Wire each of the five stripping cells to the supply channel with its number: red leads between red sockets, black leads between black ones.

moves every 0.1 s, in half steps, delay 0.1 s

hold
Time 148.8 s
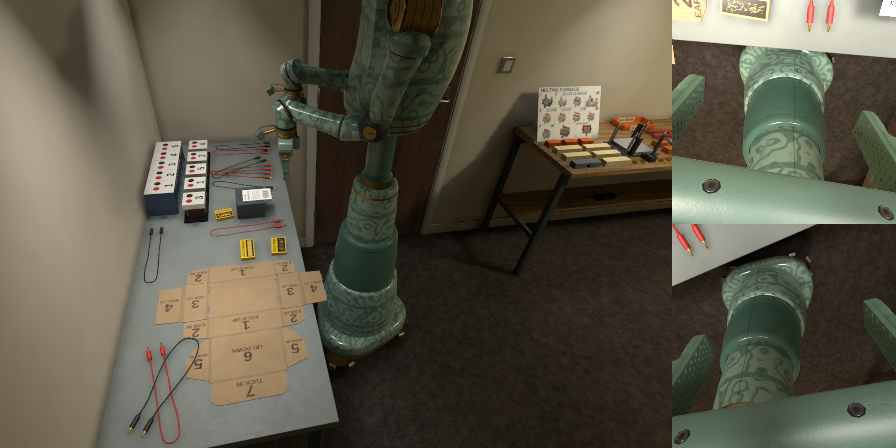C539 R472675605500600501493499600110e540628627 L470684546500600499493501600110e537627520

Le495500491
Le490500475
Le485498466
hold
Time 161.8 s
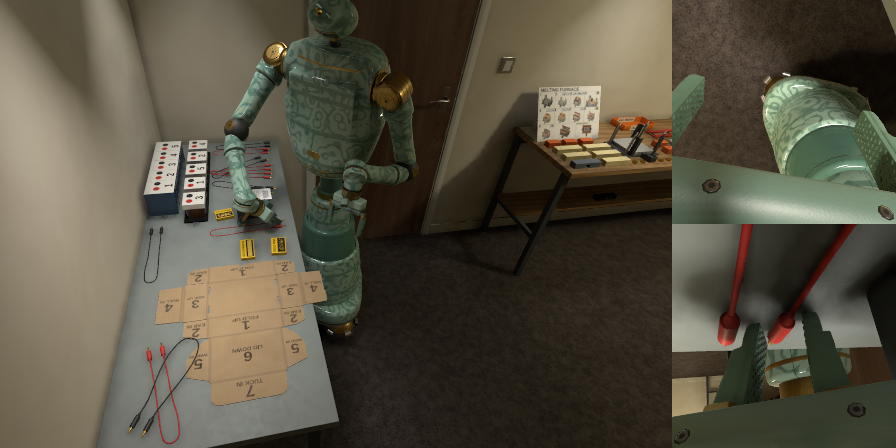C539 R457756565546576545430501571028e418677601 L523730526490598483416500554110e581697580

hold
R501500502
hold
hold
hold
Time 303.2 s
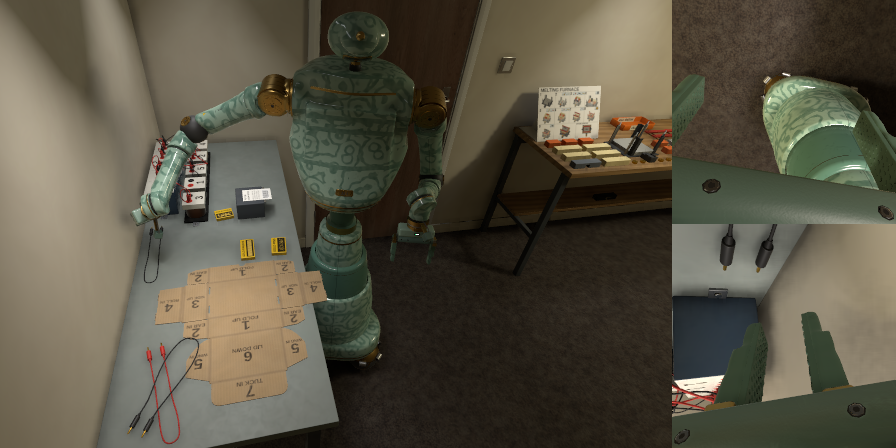C539 R344733531452571552427500432027e392659562 L578730488499598481400500506110e602697563

R478566536500510500500
R481566531498508501500
R486566521498506501500
R492548512
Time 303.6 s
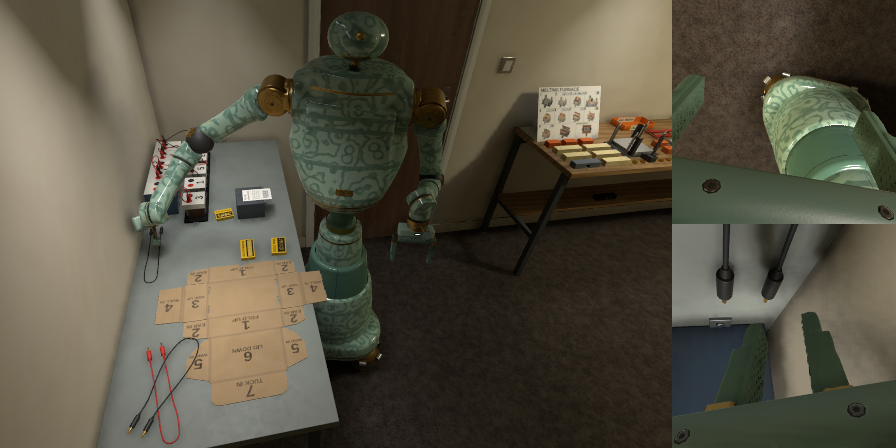C539 R340747538456571555422500437027e397667558 L578730488499598481400500506110e602697563

R494524505
R496506501502500499500
R497502503
hold
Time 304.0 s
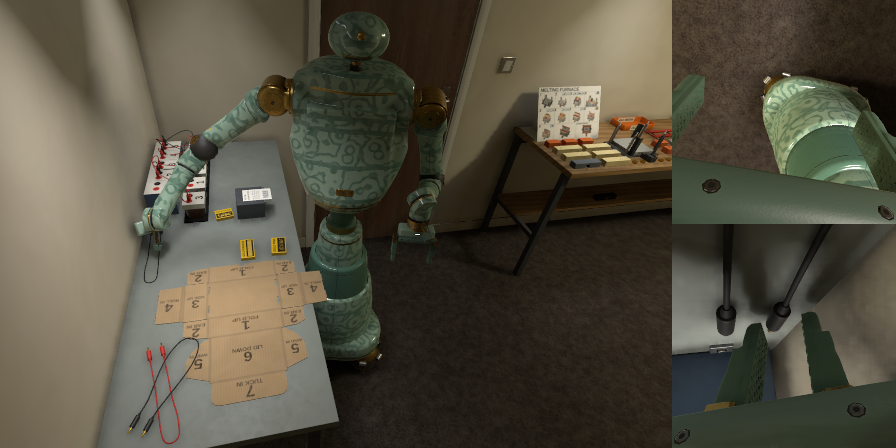C539 R339753540454570554422498437027e399671555 L578730488499598481400500506110e602697563

R497506503
R497510503
R498500501502502499500
hold
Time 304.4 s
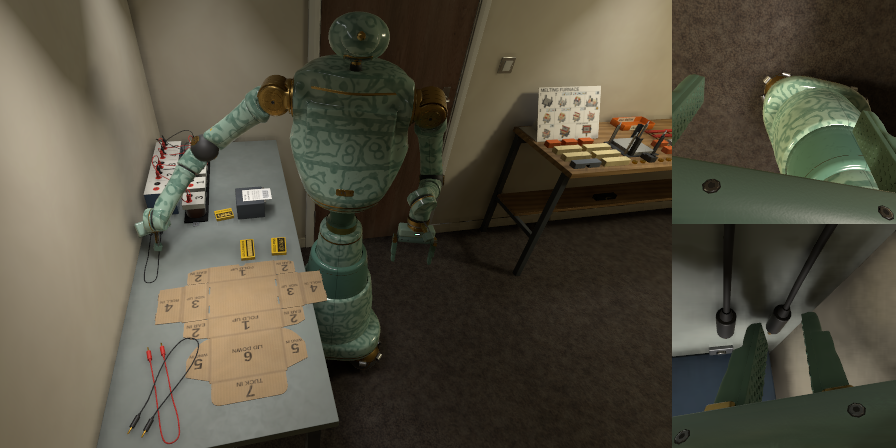C539 R339754540454570555422498437027e400671554 L578730488499598481400500506110e602697563

hold
R498494501500502497500
hold
hold
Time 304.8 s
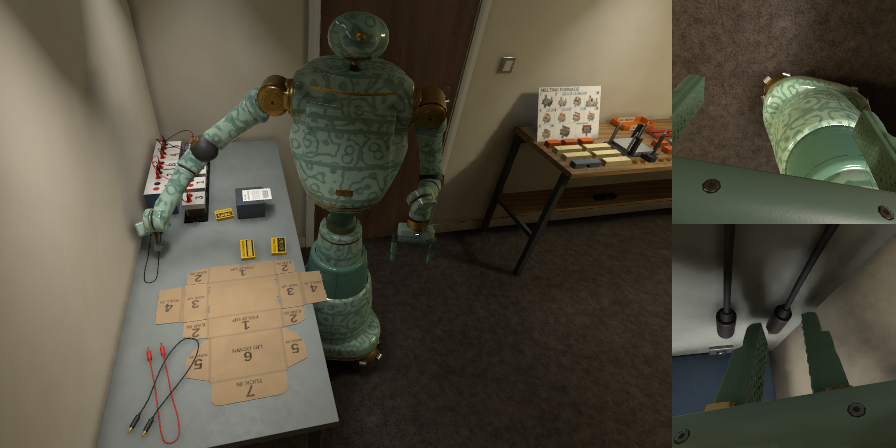C539 R339754540454570555422499437027e400671555 L578730488499598481400500506110e602697563

R497498500500502497473
hold
hold
R498508504502500499511
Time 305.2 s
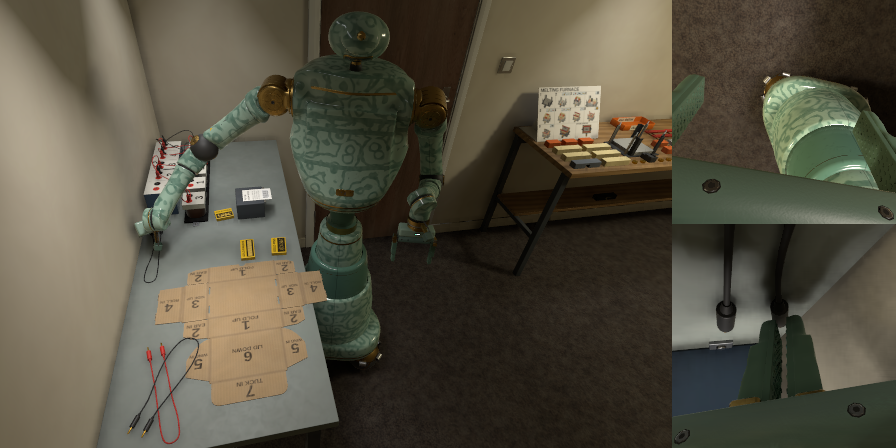C539 R339752540454570555422499437000e399671555 L578730488499598481400500506110e602697563

R500508503
hold
hold
hold
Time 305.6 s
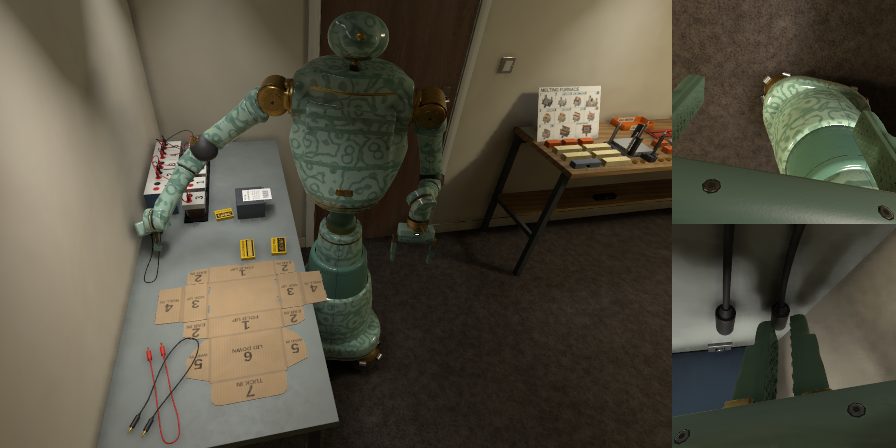C539 R339753540454569555423499437011e400671555 L578730488499598481400500506110e602697563

R500496500499494498515
R501490502502486499500
R504480499502482499500
R507476497502480499500
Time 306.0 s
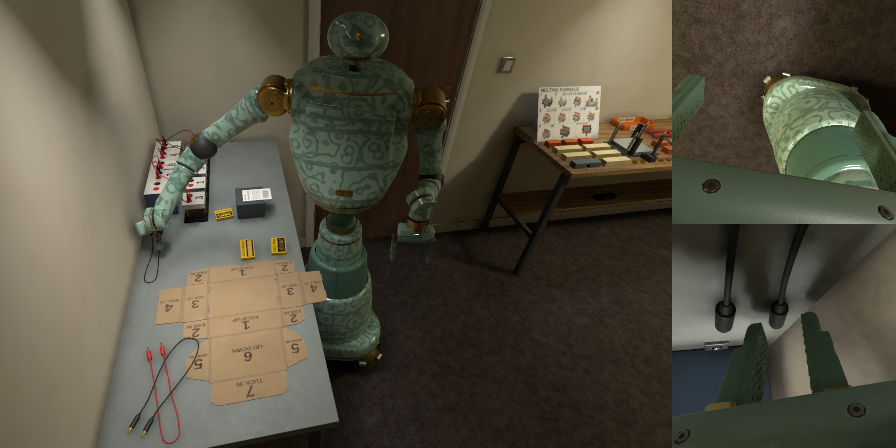C539 R339752540452569553426500433026e398670557 L578730487499598481400500506110e602697563

R508476494503484500500
R508480494501490502500
R505488496500494500500
hold
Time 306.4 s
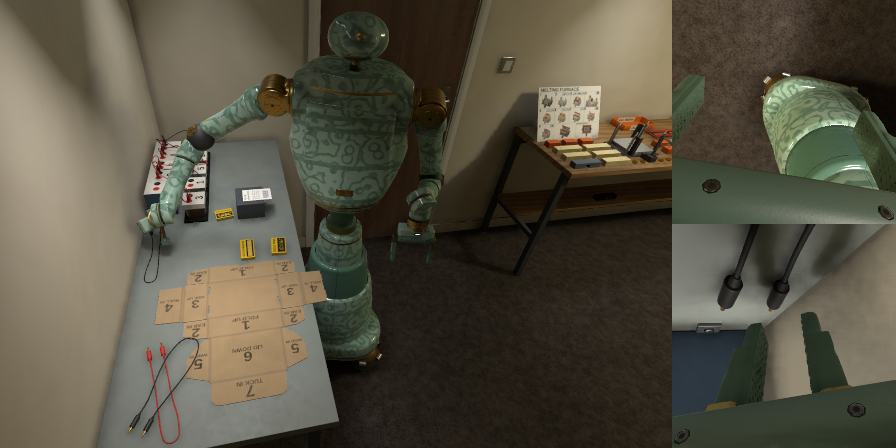C539 R341748539445569548434500425026e395665563 L578730488499598481400500506110e602697563

hold
hold
R493522503499500498500
R486540509497500497500
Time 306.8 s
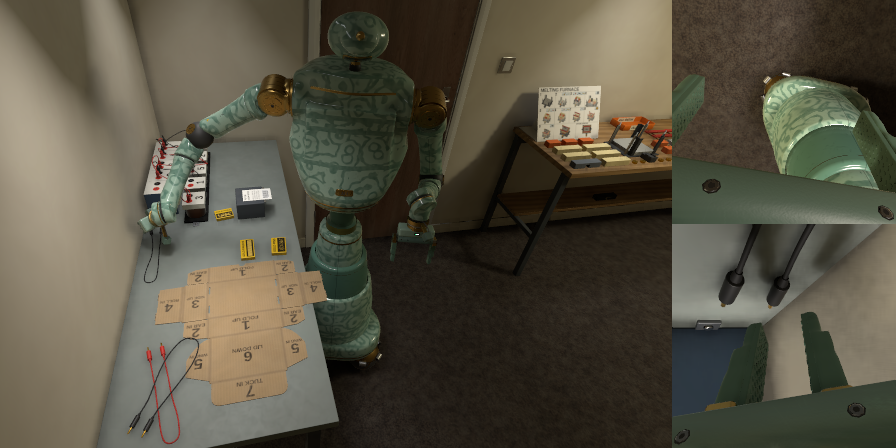C539 R341747539445569547435500424026e395664563 L578730488499598481400500506110e602697563

R491532508497500497500
hold
hold
hold
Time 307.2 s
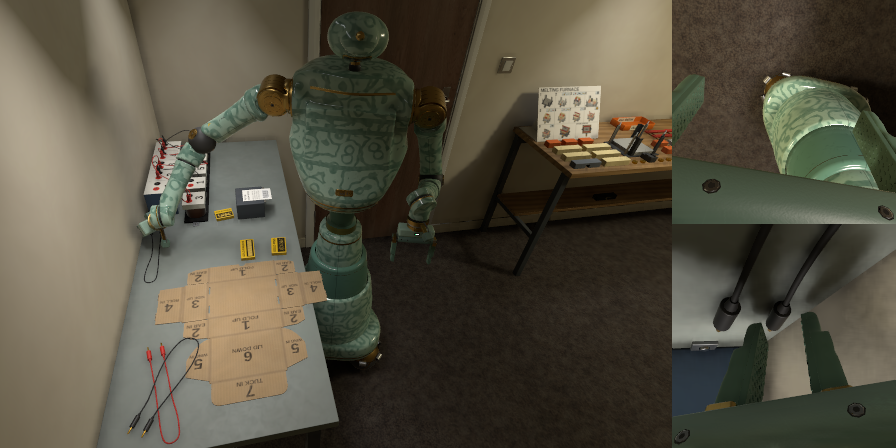C539 R339753540447571547435501424026e397667561 L578730488499598481400500506110e602697563

R500500500
R498504501
R500510500
R500512500498500501500
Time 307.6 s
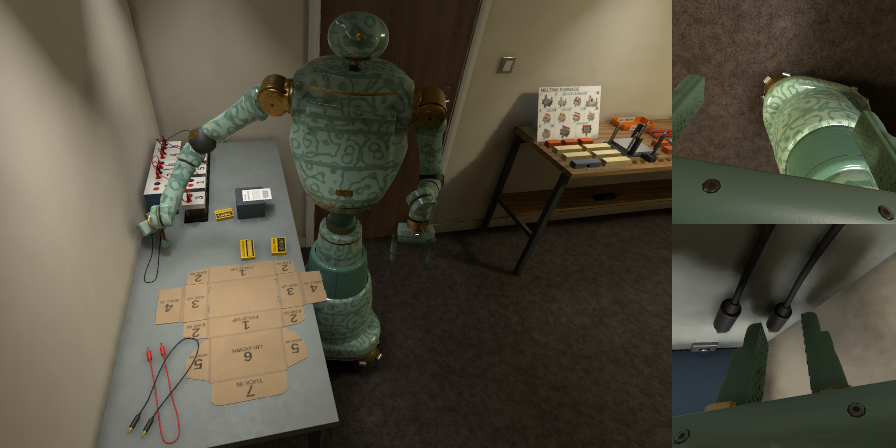C539 R339754540446571546435501424026e397668561 L578730488499598481400500506110e602697563

R500510500
R500510500
R500512500
R500500500
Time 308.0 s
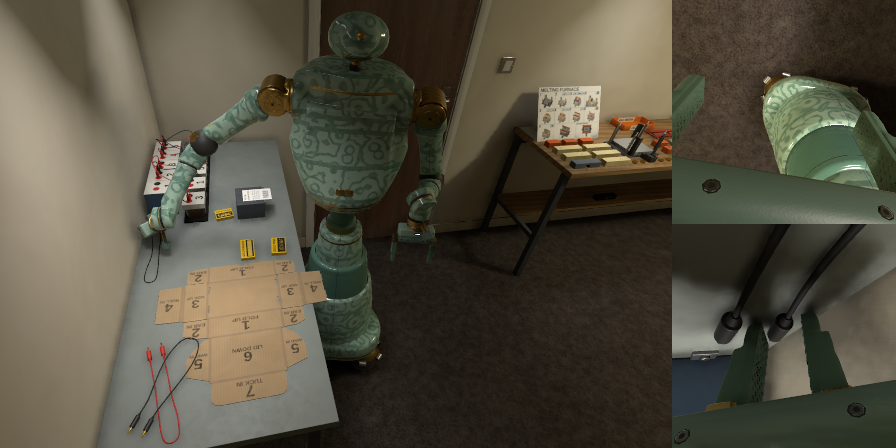C539 R339755540446570546435500424026e398669560 L578730488499598481400500506110e602697563

hold
hold
hold
hold
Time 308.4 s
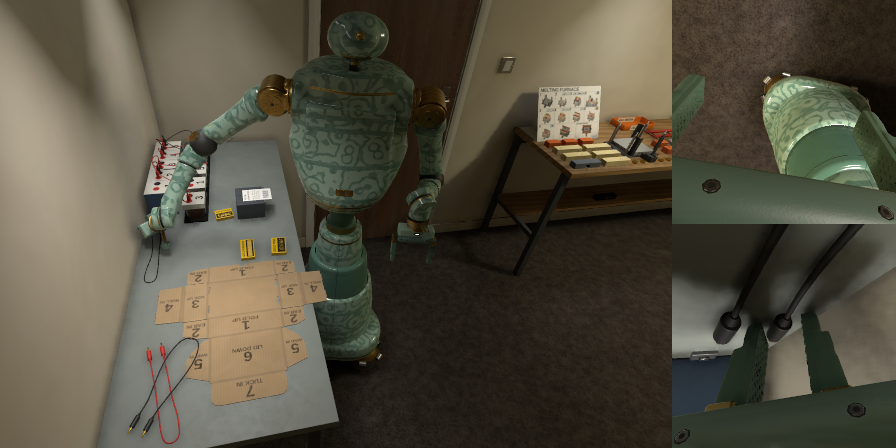C539 R339755540446570546435500424026e398669560 L578730488499598481400500506110e602697563

hold
R500500500500500500474
hold
hold
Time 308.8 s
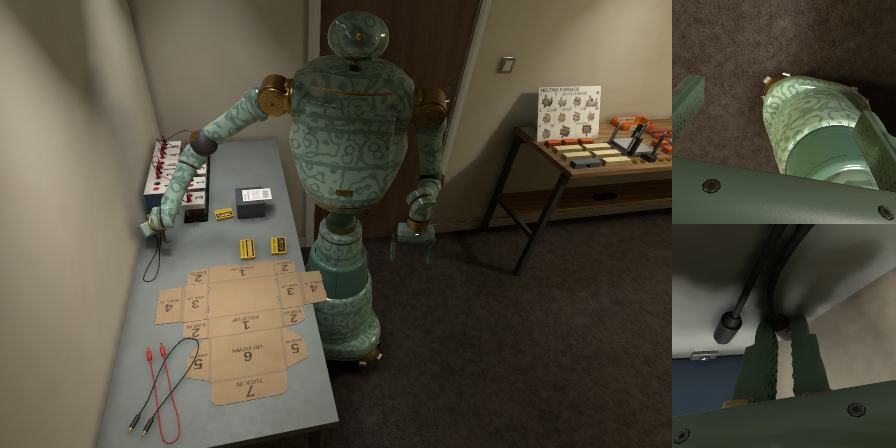C539 R339755540446570546435500424011e398669560 L578730488499598481400500506110e602697563

hold
hold
hold
R501468504497504500500
R503440507493510501500
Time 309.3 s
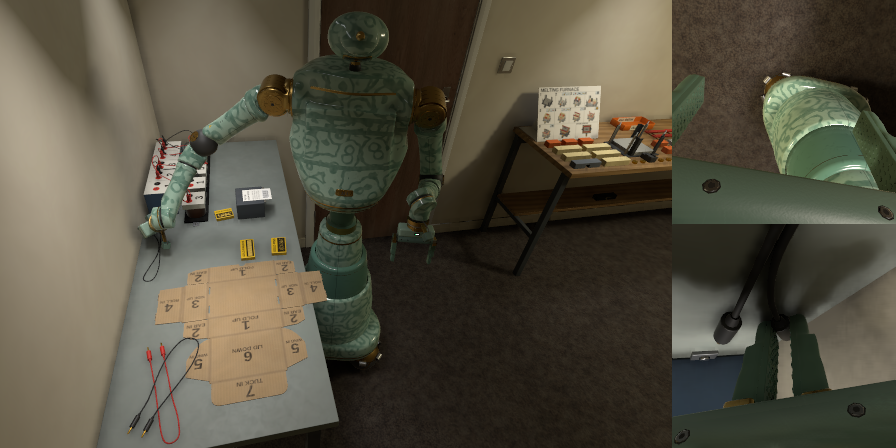C539 R339755540446571546435500424011e398669560 L578730488499598481400500506110e602697563

R508432517488530504500
R516442526488552510500
R518448532497570515500
R522452534504576515500
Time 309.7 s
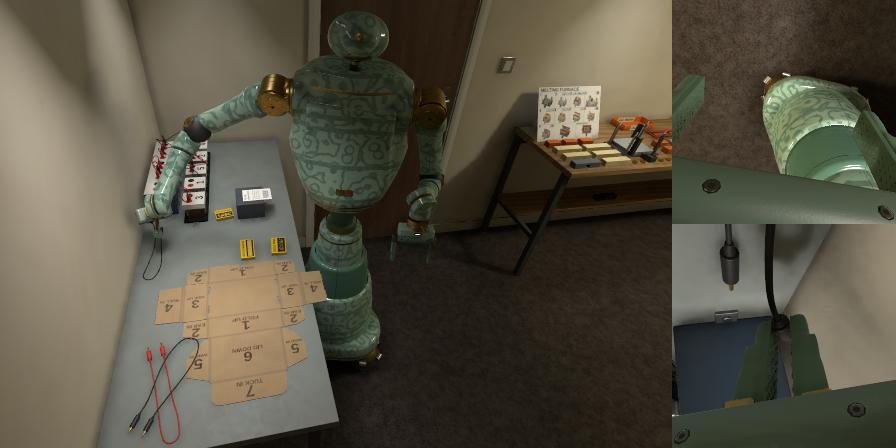C539 R341742544455572553418490444011e393660566 L578730488499598481400500506110e602697563

R524456530498570510500
R523460525483558504500
R519470521466544496500e491464556
R517476512452530492500e503470583
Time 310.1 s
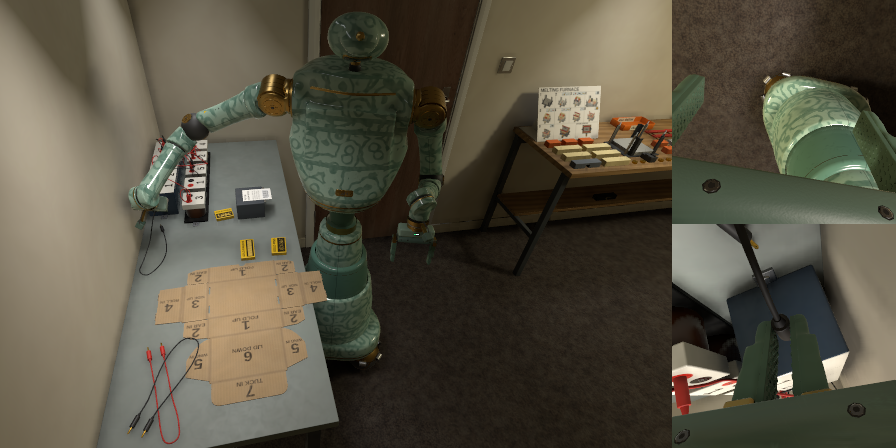C539 R346734549479575563402484487011e392657566 L578730487499598481400500506110e602697563

R515476509442526493500e517480600
R514470504436530498500e537496609
R513464507434536504500e561524610
R510460512441540517500e583548600
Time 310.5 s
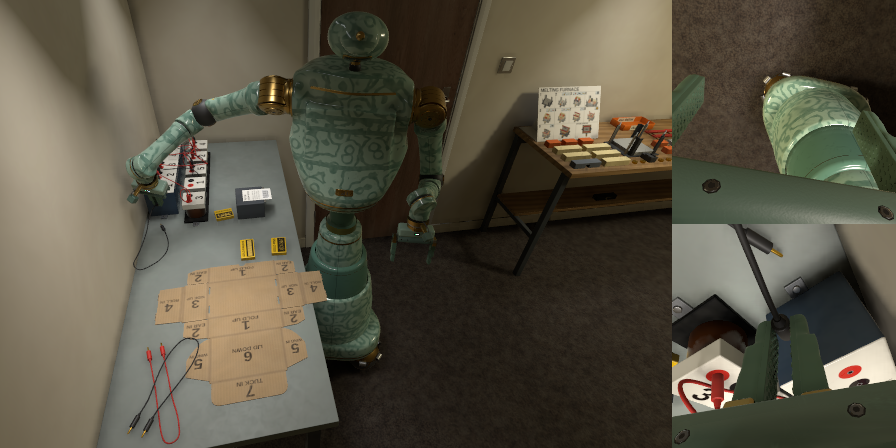C539 R349729551492595529402488514011e395653586 L578730488499598481400500506110e602697563

R514462520449544526500e599554590
R525474531451544535500
R534484542452540539500
R539488548452536542500
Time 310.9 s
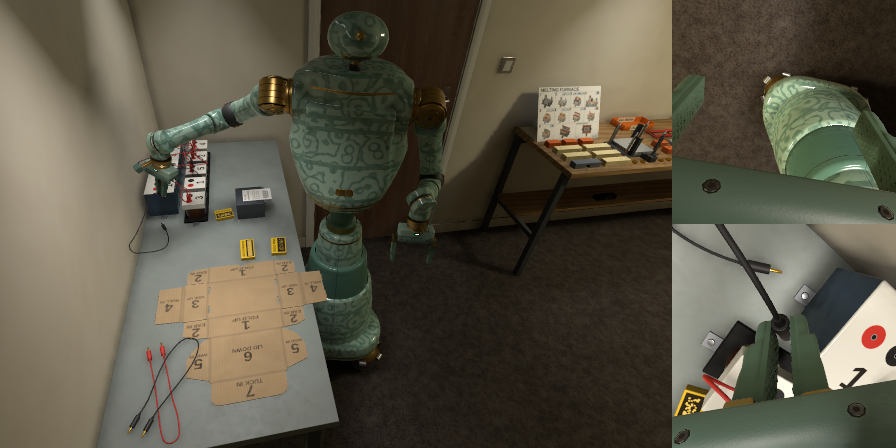C539 R353722557476597496414481548011e415663606 L578730487499598481400500506110e602697563

R543488550453536541500
R546490550454538532500
R547496549454538522500
R545514546452538513500e633530483
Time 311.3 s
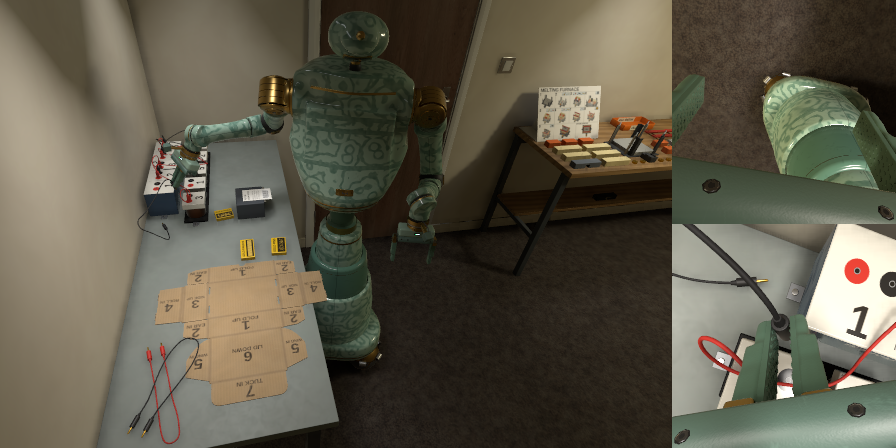C539 R362718568449582476436482575011e450673616 L578730488499598481400500506110e602697563

R538532541457536507500e605524474
R526544525470526504500e563514480
R513542513484514503500
R505526503493506501500
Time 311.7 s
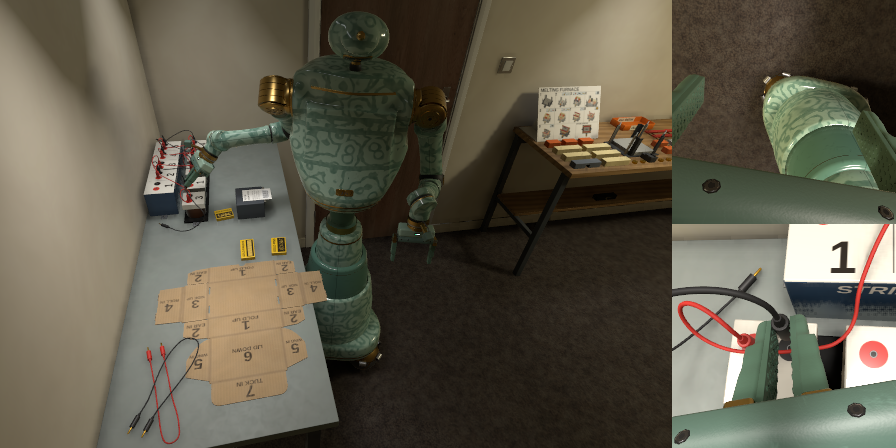C539 R368725576438572468455501589011e471677613 L578730488499598481400500506110e602697563

hold
R502502499
hold
hold
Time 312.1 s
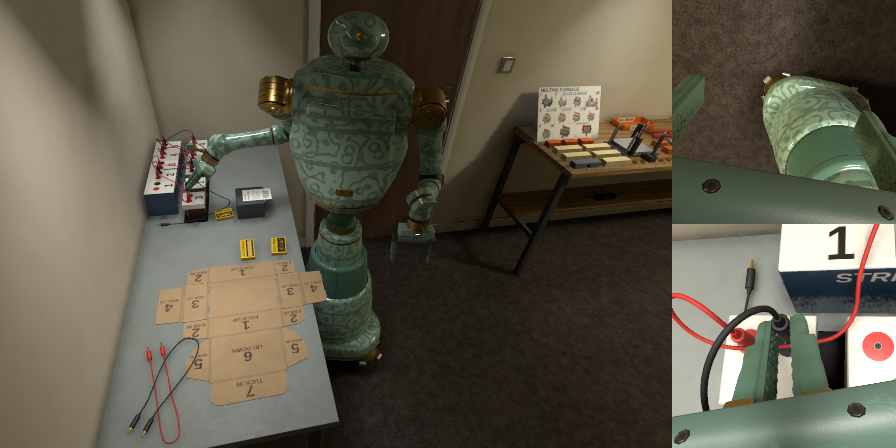C539 R369727576438571468456502590011e473678611 L578730488499598481400500506110e602697563

hold
hold
hold
hold
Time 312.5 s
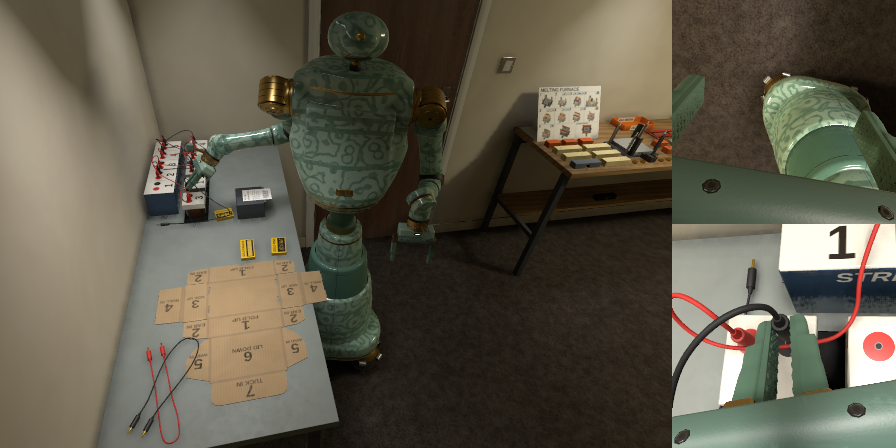C539 R369727576438571468456502590011e473678611 L578730488499598481400500506110e602697563

hold
hold
hold
hold
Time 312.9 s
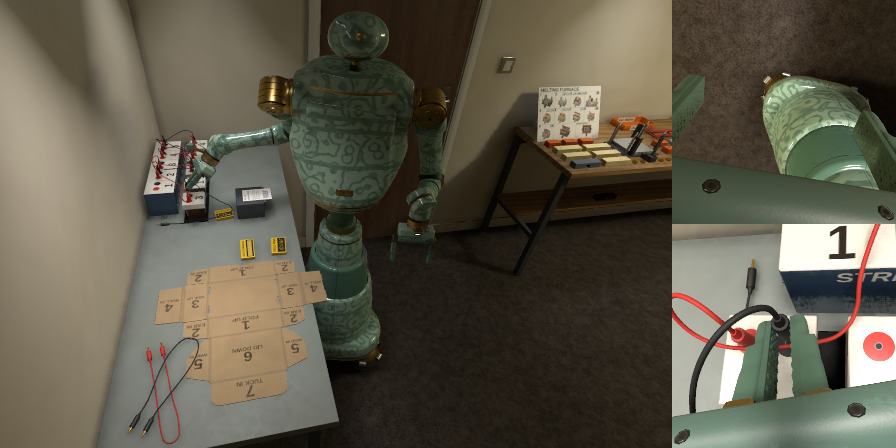C539 R369727576438571468456502590011e473678611 L578730488499598481400500506110e602697563

R500498500e496492508
Re491482520
Re487474529
R499500498498500501500e488480520
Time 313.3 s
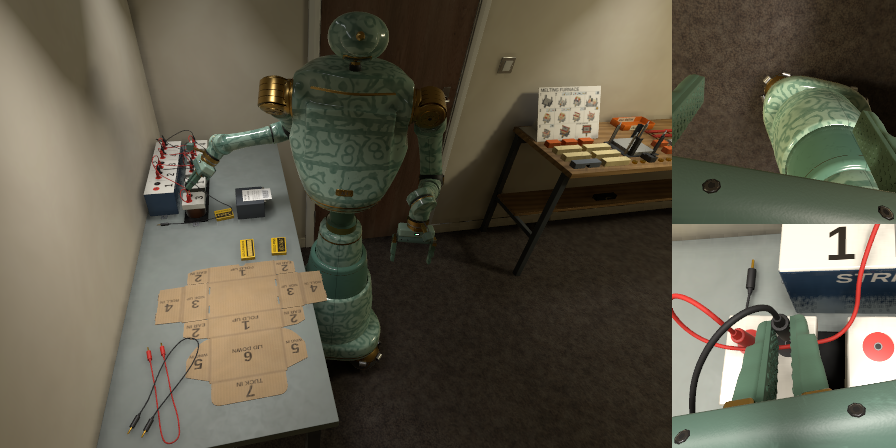C539 R369727576438571468456502590011e472676613 L578730488499598481400500506110e602697563

R495500494498500504500e494494505
R492504493499500506500
R496510495
R511512501
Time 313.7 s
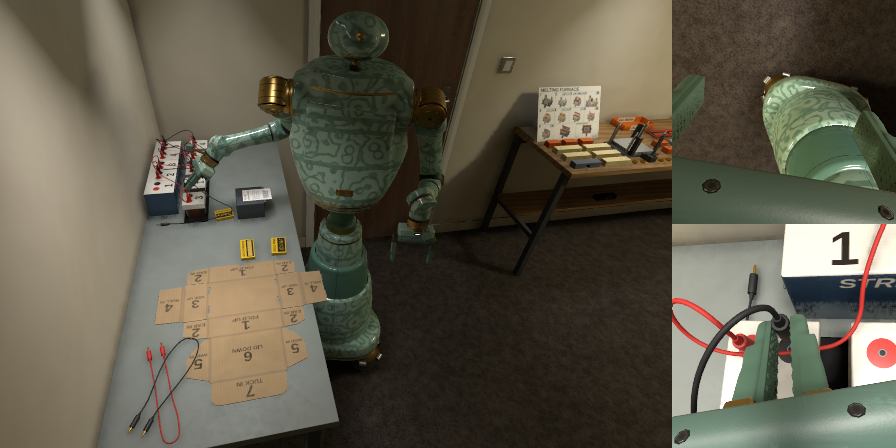C539 R367728575436569467456502590011e470675615 L578730488499598481400500506110e602697563

R533506506
R544500510
R542498510e529472517
R528500506e514472520
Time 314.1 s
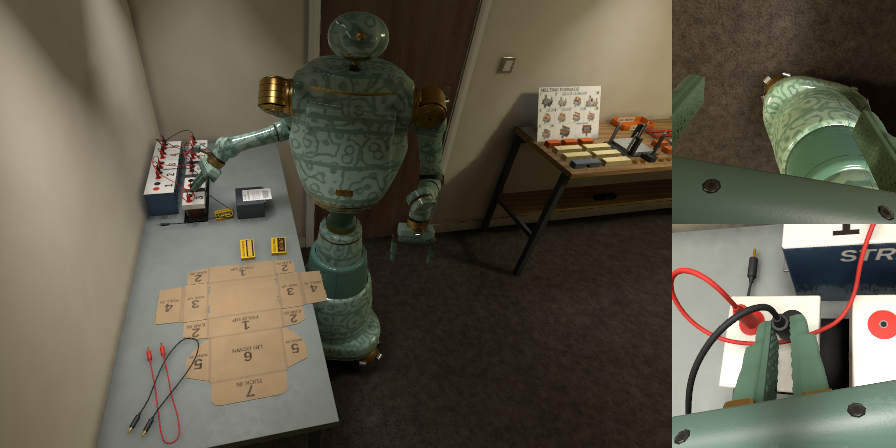C539 R374729576436569467456501590011e476674615 L578730488499598481400500506110e602697563

Re504484512
R494500499e496502498
R481498495e485514491
R471496493e477516493
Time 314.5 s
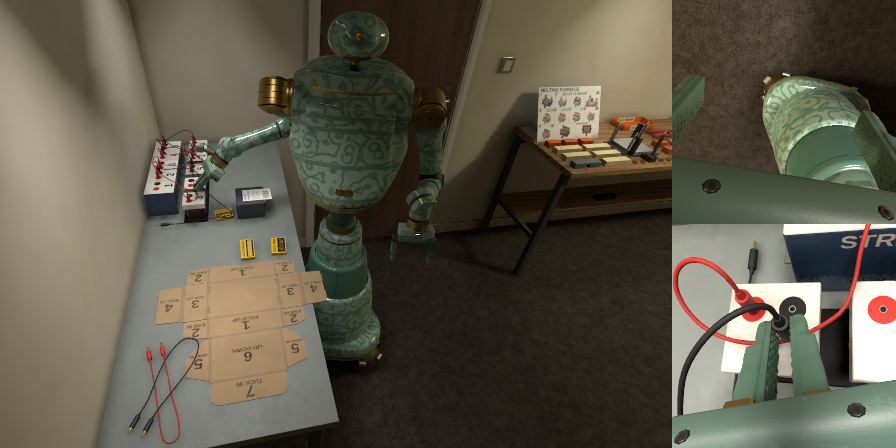C539 R376729577436569467456502590011e477670617 L578730488499598481400500506110e602697563

R469494494e472512497
R476494496e477506500
R487494497e489502499
Re496502498
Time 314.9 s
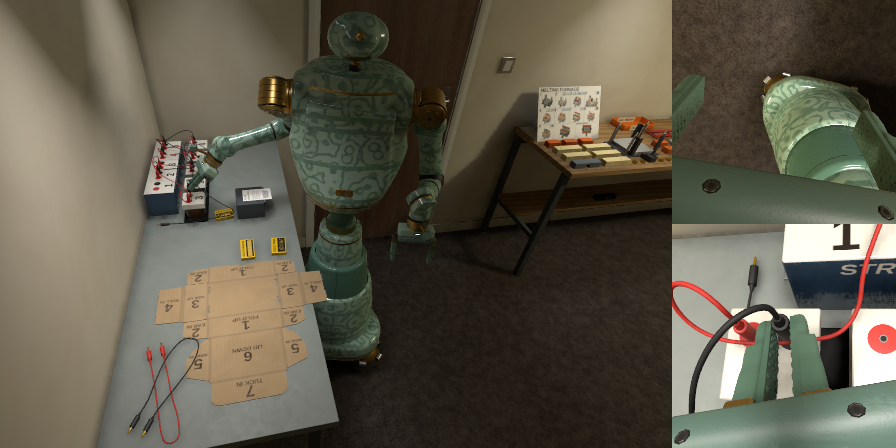C539 R370728576436569467456502590011e472673617 L578730488499598481400500506110e602697563

hold
hold
R494498499
R487498497502500499500
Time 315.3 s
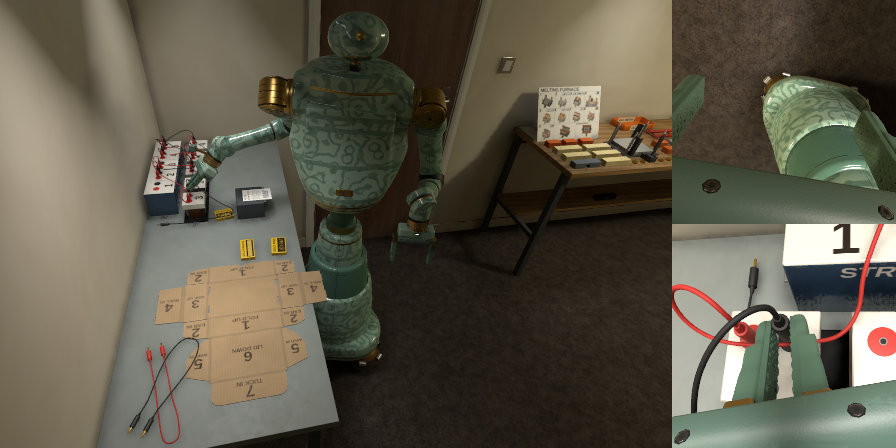C539 R370728575436569467456502590011e472673616 L578730488499598481400500506110e602697563

R486502499
R494508499
R518508506
R543502512
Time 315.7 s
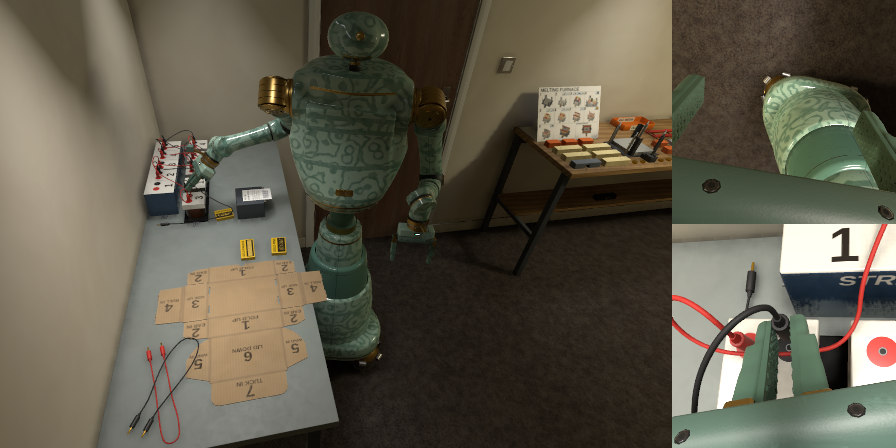C539 R368729575436570468456501590011e470674616 L578730488499598481400500506110e602697563

R558498517
R563498521e547454523
R564500522e540444530
R556500522e531446526
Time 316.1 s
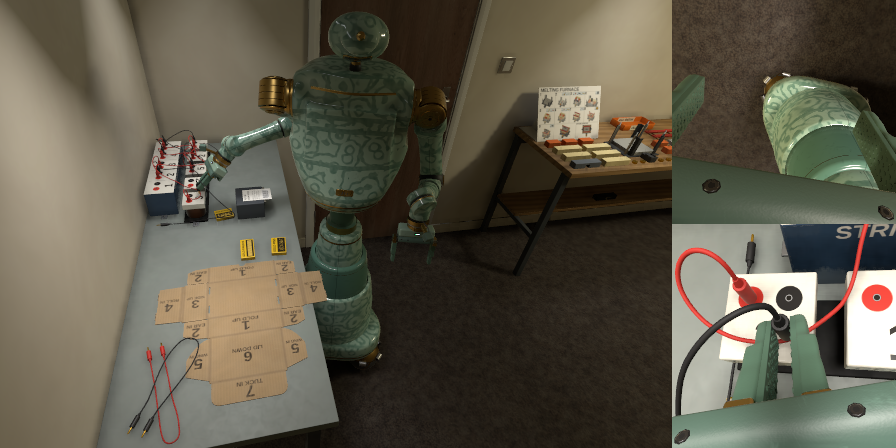C539 R380729579436570468456501590011e479669618 L578730488499598481400500506110e602697563

R534500514e518466516
R512500506e503486507
Re498498501
hold
